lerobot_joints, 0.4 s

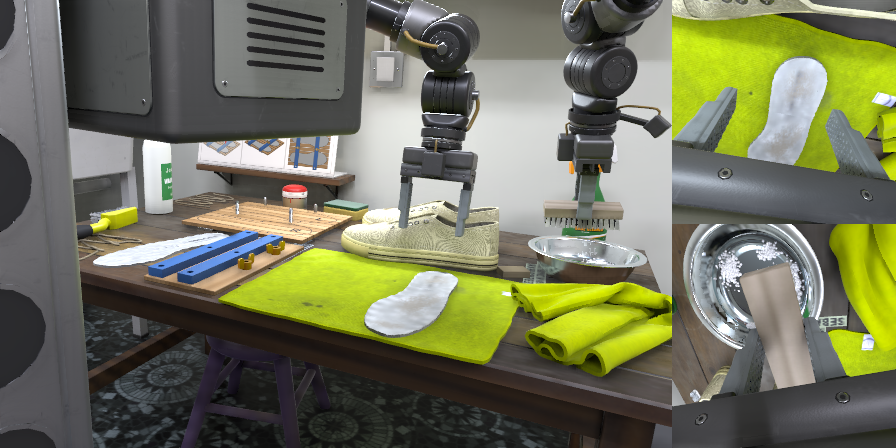R joints 95 19 -110 67 -67 4 28, 676 -210 134, 20 2 -98, -91 -37 -19, 36. L joints 93 -10 -116 62 -68 24 -2, 536 -23 92, -16 -3 -99, 25 -97 -1, 82. Torso joints 427. Base. Camera -210 -432 291, 75 61 -24, 64 -77 4
{"right_j1.pos": 95.3, "right_j2.pos": 18.8, "right_j3.pos": -109.8, "right_j4.pos": 67.2, "right_j5.pos": -66.7, "right_j6.pos": 3.6, "right_j7.pos": 28.1, "right_grip.pos": 33, "left_j1.pos": 93.4, "left_j2.pos": -9.6, "left_j3.pos": -116.5, "left_j4.pos": 62.2, "left_j5.pos": -67.8, "left_j6.pos": 24.4, "left_j7.pos": -1.6, "left_grip.pos": 74, "t1.pos": 427.5, "forward.pos": 0.0, "left.pos": 0.0, "turn_left.pos": 0.0}

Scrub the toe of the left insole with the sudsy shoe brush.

{"right_j1.pos": 92.4, "right_j2.pos": 12.2, "right_j3.pos": -110.4, "right_j4.pos": 43.1, "right_j5.pos": -65.6, "right_j6.pos": 9.3, "right_j7.pos": 30.3, "right_grip.pos": 0, "left_j1.pos": 92.2, "left_j2.pos": -14.9, "left_j3.pos": -120.0, "left_j4.pos": 51.5, "left_j5.pos": -67.7, "left_j6.pos": 29.9, "left_j7.pos": -5.6, "left_grip.pos": 74, "t1.pos": 427.6, "forward.pos": 0.1, "left.pos": 0.0, "turn_left.pos": 0.0}
